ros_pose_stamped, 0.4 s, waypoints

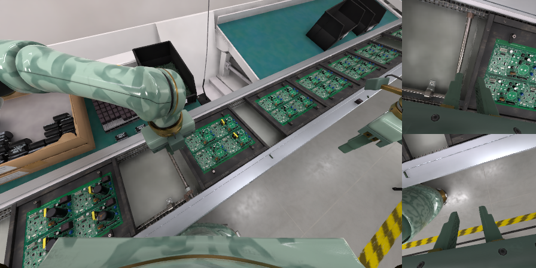R 385 -404 173, 1 0 -100, 47 -88 0, 34. L 393 74 137, 4 2 -100, 53 -85 1, 22. Base. Head 0 57. Camera 214 0 493, 54 0 -84, 0 -100 0
right_pose: {position: {x: 0.3853, y: -0.4038, z: 0.1731}, orientation: {x: -0.970, y: -0.244, z: -0.003, w: 0.001}}
right_gripper: {position: 0.0343}
left_pose: {position: {x: 0.3933, y: 0.0742, z: 0.1373}, orientation: {x: -0.962, y: -0.273, z: -0.024, w: 0.002}}
left_gripper: {position: 0.0225}
base: {forward: 0.0000, left: 0.0000, turn_left: 0.000}
head: {pan: 0.002, tilt: 0.999}

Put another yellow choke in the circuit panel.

right_pose: {position: {x: 0.3851, y: -0.4032, z: 0.1736}, orientation: {x: -0.970, y: -0.244, z: -0.003, w: 0.000}}
right_gripper: {position: 0.0333}
left_pose: {position: {x: 0.3872, y: 0.1820, z: 0.1533}, orientation: {x: -0.963, y: -0.270, z: -0.001, w: 0.001}}
base: {forward: 0.0000, left: -0.0001, turn_left: -0.001}
head: {pan: 0.009, tilt: 0.998}
